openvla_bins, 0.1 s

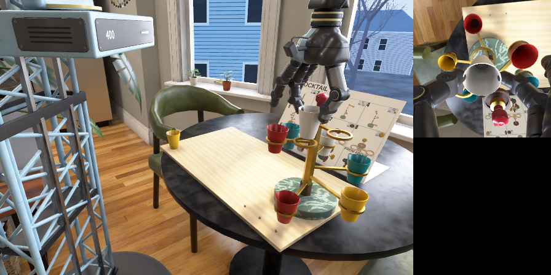R 244 -67 618, 0 91 41, -44 -37 82, 49, tips 0 -38 176, 30 95 176, 0 35 178, -30 95 176. Base. Camera 513, -1 -91 -41

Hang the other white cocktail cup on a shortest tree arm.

128 129 129 128 128 128 57 128 128 128 128 128 128 128 128 128 128 128 128 128 128 128
